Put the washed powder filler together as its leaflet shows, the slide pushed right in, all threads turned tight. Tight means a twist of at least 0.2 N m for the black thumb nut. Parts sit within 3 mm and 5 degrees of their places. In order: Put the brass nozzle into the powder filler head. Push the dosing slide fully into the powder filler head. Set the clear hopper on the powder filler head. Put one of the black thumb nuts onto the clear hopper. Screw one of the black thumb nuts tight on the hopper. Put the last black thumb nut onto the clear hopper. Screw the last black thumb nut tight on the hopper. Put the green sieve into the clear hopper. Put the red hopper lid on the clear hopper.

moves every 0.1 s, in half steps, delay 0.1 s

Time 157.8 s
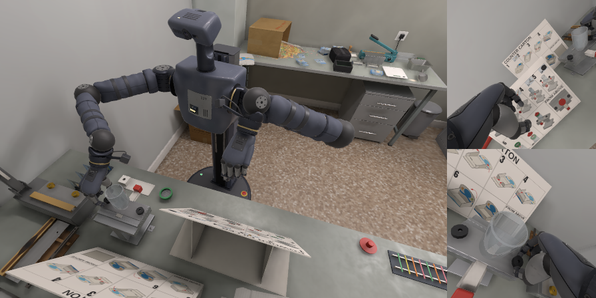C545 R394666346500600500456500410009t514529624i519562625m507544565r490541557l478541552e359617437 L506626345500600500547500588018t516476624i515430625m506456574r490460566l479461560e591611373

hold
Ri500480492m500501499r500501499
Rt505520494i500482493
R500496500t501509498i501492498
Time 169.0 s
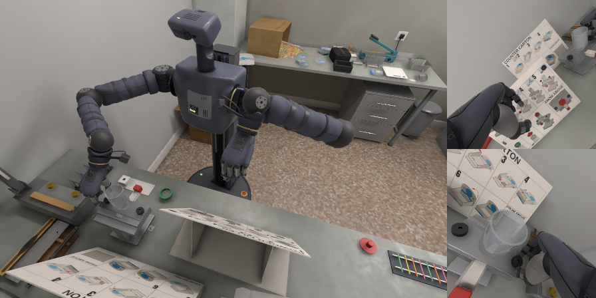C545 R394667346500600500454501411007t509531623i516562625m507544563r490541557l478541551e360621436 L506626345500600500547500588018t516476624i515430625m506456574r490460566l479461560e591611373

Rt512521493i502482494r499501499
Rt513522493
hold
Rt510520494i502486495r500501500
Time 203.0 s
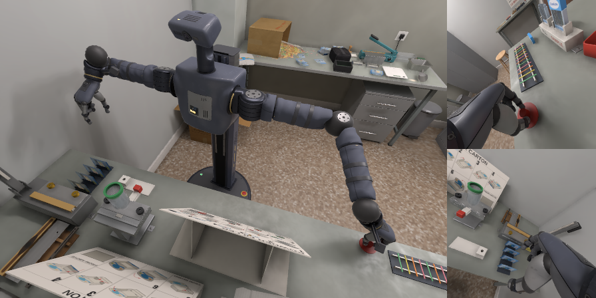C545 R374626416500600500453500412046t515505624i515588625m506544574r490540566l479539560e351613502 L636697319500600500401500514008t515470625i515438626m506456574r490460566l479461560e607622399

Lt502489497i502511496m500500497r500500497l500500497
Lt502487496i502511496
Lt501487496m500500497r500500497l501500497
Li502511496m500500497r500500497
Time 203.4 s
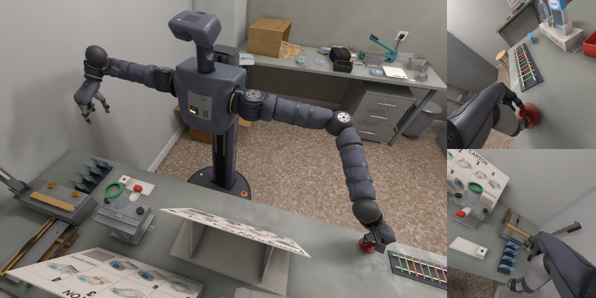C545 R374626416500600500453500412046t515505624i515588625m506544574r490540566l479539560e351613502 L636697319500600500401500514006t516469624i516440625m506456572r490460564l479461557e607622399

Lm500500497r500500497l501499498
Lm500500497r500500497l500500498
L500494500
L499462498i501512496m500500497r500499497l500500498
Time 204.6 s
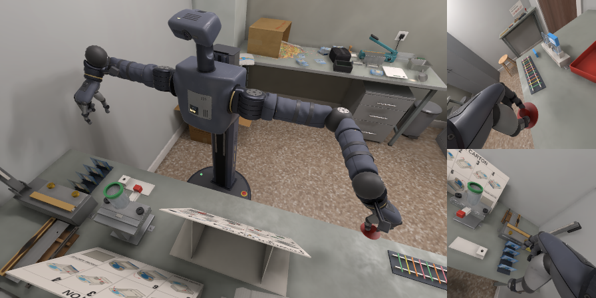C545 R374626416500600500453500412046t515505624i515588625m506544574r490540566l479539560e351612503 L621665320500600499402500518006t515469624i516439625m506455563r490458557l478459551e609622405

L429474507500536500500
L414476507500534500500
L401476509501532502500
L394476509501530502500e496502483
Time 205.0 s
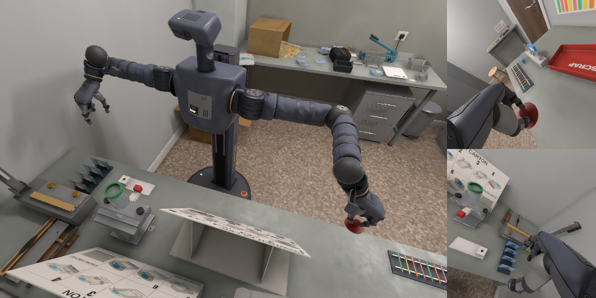C545 R375626416500600500453500412046t515505624i515588625m506544574r490540566l479539560e351612503 L604659322501600500409501541007t515469624i516439625m506455562r490458556l478458551e609622408

L394478509500528500500e494504477
L393478508500530500500e494498470
L394478509501530502500e490492465
L392478511501528502500e487494458
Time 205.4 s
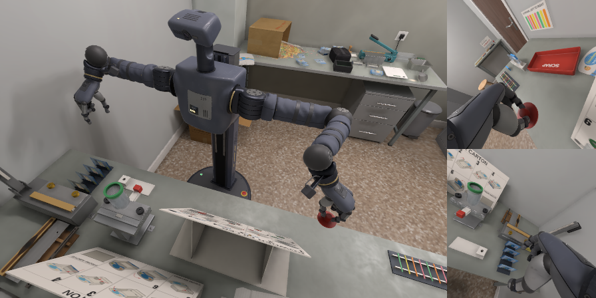C545 R374626416500600500453500412046t515505624i515588625m506544574r490540566l479539560e351613503 L580654324501600499421501561007t515469624i516439625m506455562r490458556l478458551e608622403

L394476509501528502500e481494450
L394478509501528502500
L394476509501528502500
L394476509500528500500
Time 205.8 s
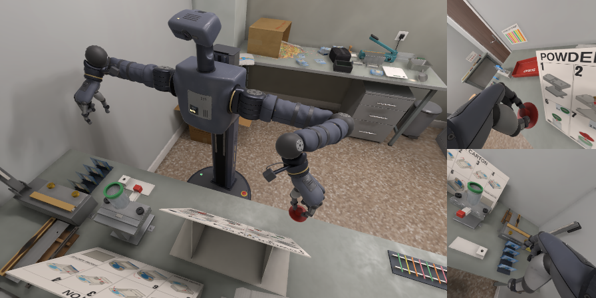C545 R374626416500600500453500412046t515505624i515588625m506544574r490540566l479539560e351612503 L554648327500600500438500579007t515469624i516439625m506455562r490458556l478458551e602619389

L394478509500530500500
L392478511501530502500
L394476509501528502500
L394476509500528500500e444470435
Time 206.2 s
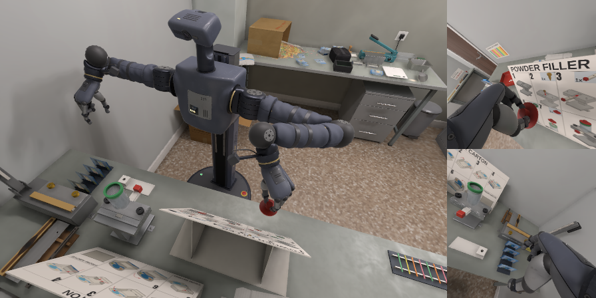C545 R374626416500600500453500412046t515505624i515588625m506544574r490540566l479539560e351612503 L530643329500600500457500590007t515469624i516439625m506455562r490458556l478458551e592615373

L394478509500528500500e438472436
L394476509501528502500e433476440
L402480511501528502500e435476450
L440486506
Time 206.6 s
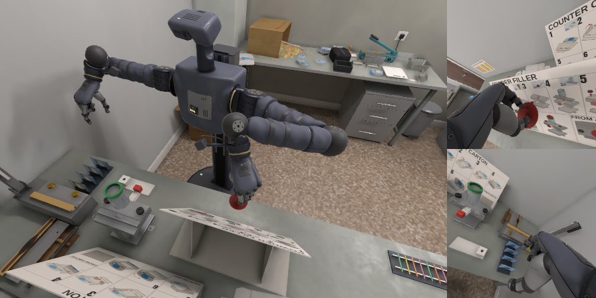C545 R374626416500600500453500412046t515505624i515588625m506544574r490540566l479539560e351612503 L506638332500600500478500598007t515469624i516439625m506455562r490458556l478458551e577609360

L482496503
hold
L504500499500502503500
hold
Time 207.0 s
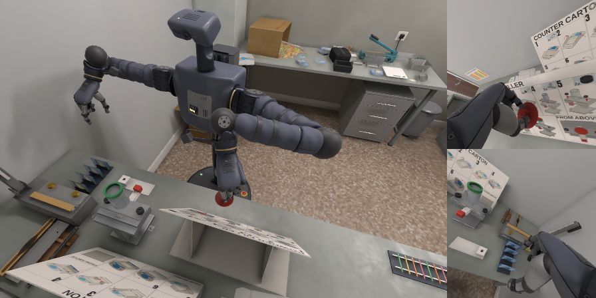C545 R374626416500600500453500412046t515505624i515588625m506544574r490540566l479539560e351612503 L501637332500600500482500598007t515469624i516439625m506455562r490458556l478458551e575608359

L500500500500500500500
L491498501500502500500
L453490504500512500500
L413480508500522500500
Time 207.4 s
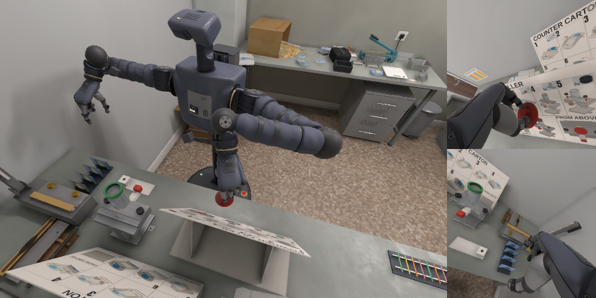C545 R374626416500600500453500412046t515505624i515588625m506544574r490540566l479539560e351612503 L500637332499600500483500599007t515469624i516439625m506455562r490458556l478458551e575608359

L392478511499528498500e420464464
L389478510500530500500e423454474
L395474511500528500500e421462478
L398474512500528500500e416476479
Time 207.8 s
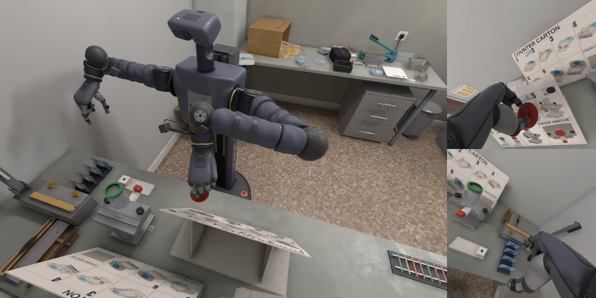C545 R374626416500600500453500412046t515505624i515588625m506544574r490540566l479539560e351612503 L479632334500600500503500600007t515469624i516439625m506455562r490458556l478458551e559601352

L395476511498530501500e417482483
L391478509500530503500e419482489
L394478509501528502500e419482494
L397478510500528500500e420486498
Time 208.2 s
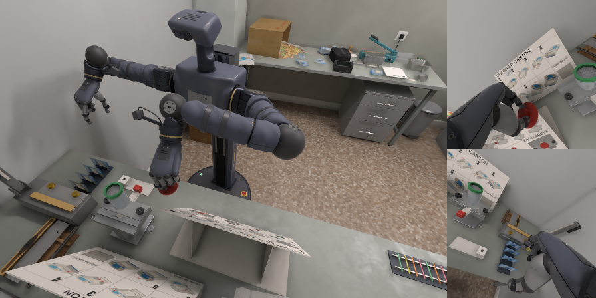C545 R375626416500600500453500412046t515505624i515588625m506544574r490540566l479539560e351612503 L455627337500600500525500597007t515469624i516439625m506455562r490458556l478458551e540596348

L407480510498532501500e431494500
L417484508500536503500
L433490506500536503500
L442496505500534503500
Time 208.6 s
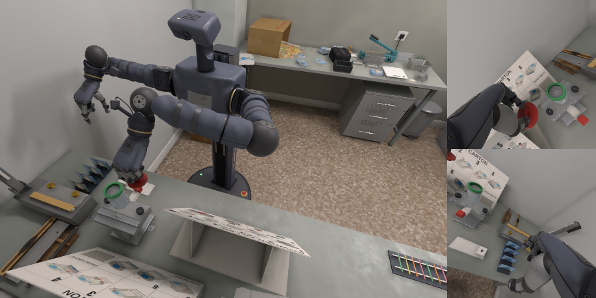C545 R374626416500600499453500412046t515505624i515588625m506544574r490540566l479539560e351612503 L434623339501600500548500588007t515469624i516439625m506455562r490458556l478458551e523594348

L430504506500520500500
L417514508500506500500
L427530508
L450544506
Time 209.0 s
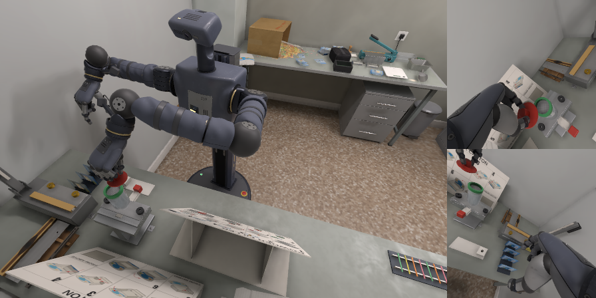C545 R375626416500600500453500412046t515505624i515588625m506544574r490540566l479539560e351612503 L418623341501600500562499579007t515469624i516439625m506455562r490458556l478458551e511595349

L478544501
L496534498
L503518500
L501506502
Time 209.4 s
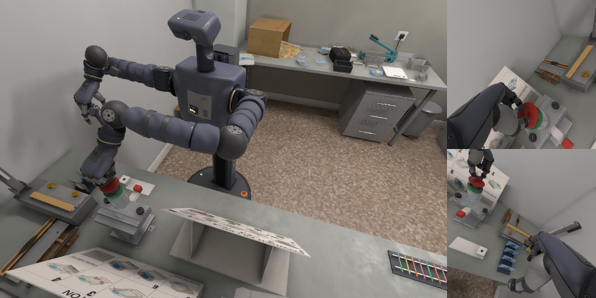C545 R374626416500600500453500412046t515505624i515588625m506544574r490540566l479539560e351612503 L411632341500600500562500579007t515469624i516439625m506455562r490458556l478458551e505600350

hold
hold
hold
hold
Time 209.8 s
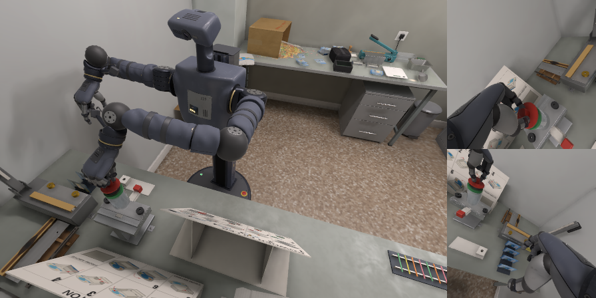C545 R374626416500600499453500412046t515505624i515588625m506544574r490540566l479539560e351612503 L411633341500600500562500579007t515469624i516439625m506455562r490458556l478458551e505600350

hold
hold
L502502499
L502506496
L502508496
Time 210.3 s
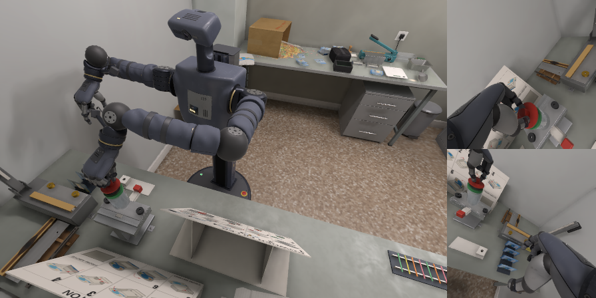C545 R374626416500600499453500412046t515505624i515588625m506544574r490540566l479539560e351612503 L411633341500600500562500579007t515469624i516439625m506455562r490458556l478458551e505601350

L502508496
L502508499t502488497i502511497r500499500
L500508500
L500508500
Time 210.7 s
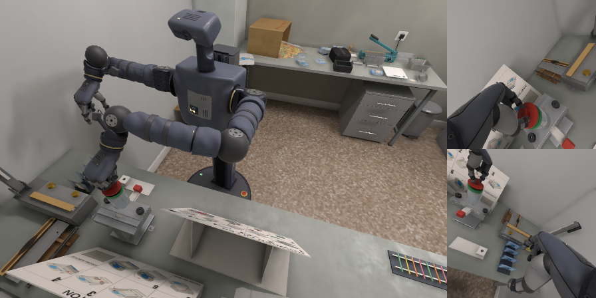C545 R374626416500600500453500412046t515505624i515588625m506544574r490540566l479539560e351612503 L411635341500600500562500579007t516468624i516439625m506455562r490457556l478458551e506602349

L500510500
L500508500
hold
hold
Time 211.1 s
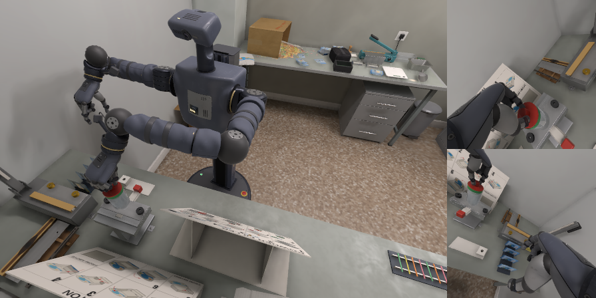C545 R374626416500600500453500412046t515505624i515588625m506544574r490540566l479539560e351612503 L411637341500600500562500579006t516468624i516439625m506455562r490457556l478458551e506603349

Lt501494498i501506498
L502498499t500501500i500501500
Lt500501500i500499500
Lt500502500i500497500
Lt500503500i500496500
Lt500506500i500494500m500500502r500501502l500501501
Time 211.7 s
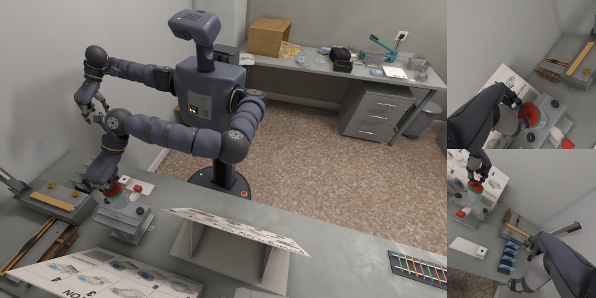C545 R374626416500600500453500412046t515505624i515588625m506544574r490540566l479539560e351612503 L411637340500600500562500579011t516471624i516436626m506455562r490457556l478458551e506603349

Lt499504500i499495500m500501506r500500504l501503503
Lm500500507r500501504l501502505
L501494502m500500506r500503504
L501470502m500500503r500502504l500500502
